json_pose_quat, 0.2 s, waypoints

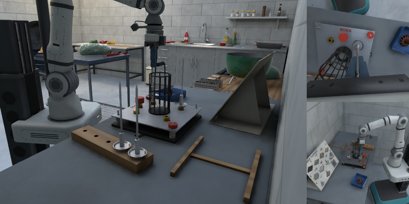R 472 -14 210, -1 0 -100, 19 98 0, 5. Base. Camera 565 -950 356, -9 94 -31, 99 10 1
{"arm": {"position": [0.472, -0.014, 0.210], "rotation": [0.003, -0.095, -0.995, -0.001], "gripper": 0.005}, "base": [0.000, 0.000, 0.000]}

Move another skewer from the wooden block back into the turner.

{"arm": {"position": [0.472, -0.014, 0.204], "rotation": [-0.006, -0.095, -0.995, -0.003], "gripper": 0.000}}
